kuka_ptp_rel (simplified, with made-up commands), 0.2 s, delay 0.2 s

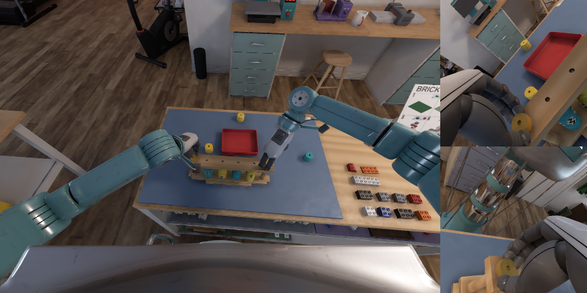R joints 58 35 -72 78 101 -86 -99, 397 -167 160, 0 1 -100, -72 70 0, 18, tips 14 30 124, 24 64 125, 7 63 124. L joints 30 30 -56 115 14 -78 47, 417 97 161, -1 1 -100, -97 26 1, 19, tips 14 -28 124, 24 -63 125, 6 -62 124. Torso joints 448. Base. Head 0 56. Camera 101 1 693, 56 0 -83, 0 -100 0

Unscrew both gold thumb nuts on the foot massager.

R: PTP_REL {A1 1.82, A2 -3.60, A3 -3.18, A4 -1.50, A5 -3.41, A6 -5.28, A7 -11.28}
R: GRIP(3.6)
R: SET_thumb({thumb_x -2.1, thumb_y -11.8, thumb_z 4.1})
R: SET_index({index_x 1.2, index_y 7.6, index_z 2.1})
R: SET_middle({middle_x 0.3, middle_y 3.9, middle_z 1.3})
L: PTP_REL {A1 -0.79, A2 -6.30, A3 1.42, A4 -4.16, A5 -7.19, A6 -8.40, A7 9.09}
L: GRIP(4.8)
L: SET_thumb({thumb_x -3.8, thumb_y 12.9, thumb_z 4.0})
L: SET_index({index_x 0.2, index_y -5.2, index_z 1.1})
L: SET_middle({middle_x 0.3, middle_y -4.1, middle_z 1.2})
